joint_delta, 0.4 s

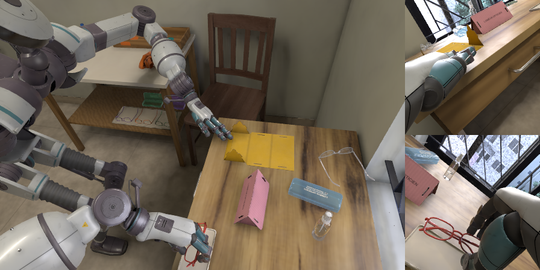R joints 100 86 -75 133 33 -63 69, 648 -409 839, 23 -11 -97, 96 -14 24, 35, tips 21 29 153, 30 85 155, 6 86 155. L joints 109 66 -101 124 36 -25 54, 637 130 710, 10 -31 -95, -79 55 -26, 35, tips 73 -128 91, 37 -177 119, 6 -189 127. Torso joints 291. Base. Camera 766 -667 1548, -12 69 -71, 99 8 -10

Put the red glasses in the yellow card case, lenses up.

R577409517510557373494485t500506499i500496499m500498499 L522489476491550482480485t500500500i500501500m496518516
